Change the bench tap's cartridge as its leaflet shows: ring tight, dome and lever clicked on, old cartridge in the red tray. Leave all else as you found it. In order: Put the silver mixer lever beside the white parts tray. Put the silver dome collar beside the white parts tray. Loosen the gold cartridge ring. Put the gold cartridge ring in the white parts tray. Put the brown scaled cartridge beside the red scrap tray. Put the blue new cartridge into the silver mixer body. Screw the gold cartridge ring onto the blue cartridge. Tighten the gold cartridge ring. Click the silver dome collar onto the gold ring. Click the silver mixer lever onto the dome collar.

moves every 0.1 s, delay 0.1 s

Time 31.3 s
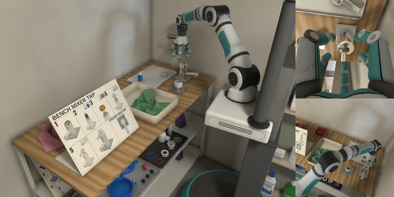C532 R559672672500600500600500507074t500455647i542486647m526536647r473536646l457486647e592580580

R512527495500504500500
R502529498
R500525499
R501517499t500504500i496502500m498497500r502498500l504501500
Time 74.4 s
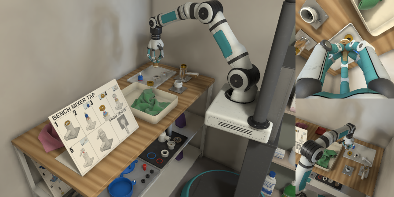C532 R507666630501600500426501567016t500485645i515495645m510513645r490513645l485495645e574572560

R446504464500522501500
R447505464500522501500
R447505464500522501500
R447505463500522501500
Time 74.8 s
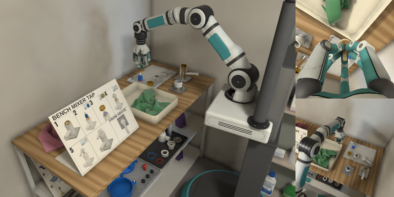C532 R484669614501600501451500587016t500485645i515495645m510513645r490513645l485495645e562578555

R446504464500522501500
R446504464500523501500
R447505464500524501500
R447505464500524501500
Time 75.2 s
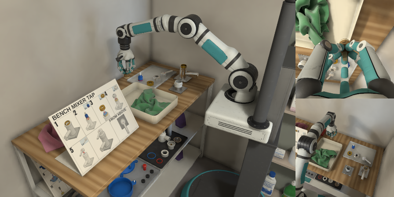C532 R460671598501600501483500599016t500485645i515495645m510513645r490513645l485495645e549590551

R447505464501524503500
R448505464501523506500
R449504464502518511500
R452504466503513514500
